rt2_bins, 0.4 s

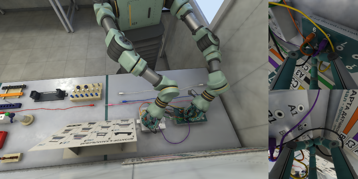R 701 -143 112, 38 -49 -79, 48 -62 61, 5, tips 0 -8 142, 11 4 143, -11 3 143. L 722 109 76, 34 -50 -79, -45 65 -61, 1, tips 0 3 141, 11 -3 144, -11 -2 145. Base. Camera 802 -242 777, -44 12 -89, 28 96 0

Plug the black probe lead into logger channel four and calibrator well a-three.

0 128 128 128 128 128 128 233 128 128 128 129 129 128 128 128 128 128 128 127 128 128 128 233 128 123 125 122 132 122 134 131 122 128 128 128
